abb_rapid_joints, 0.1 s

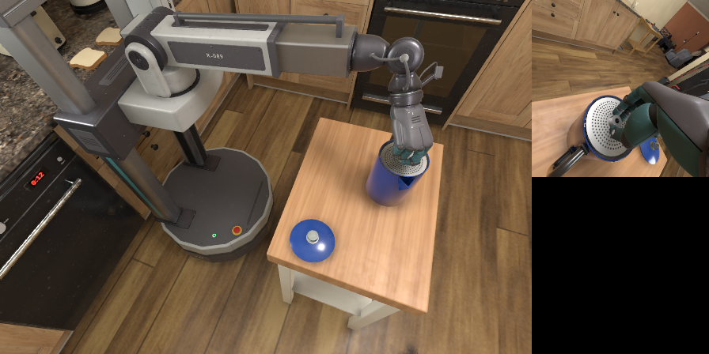R joints 4 95 137 -29 -75 57, 732 -124 971, -1 3 -100, 52 -85 -3, 16, tips 15 31 122, 24 62 122, 6 61 123, -8 30 68, -17 31 60. Torso joints 616. Camera 571 -605 1550, -22 50 -84, 96 29 -8
MoveAbsJ [4.0,95.4,137.4,-29.1,-74.7,57.3], vmax, fine, tool0;
g_MoveTo 16.0;
Set_thumb [14.8,30.7,121.8];
Set_index [24.1,62.3,122.4];
Set_middle [6.4,61.1,122.7];
Set_ring [-7.9,29.7,68.1];
Set_little [-17.0,30.8,60.5];
Set_torso [615.9];

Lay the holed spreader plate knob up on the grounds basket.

MoveAbsJ [4.0,94.8,136.4,-29.2,-74.2,57.6], vmax, fine, tool0;
g_MoveTo 1.0;
Set_thumb [14.8,35.9,120.9];
Set_index [23.5,59.1,121.7];
Set_middle [6.3,58.8,121.9];
Set_ring [-8.2,29.9,67.1];
Set_little [-16.1,31.0,61.5];
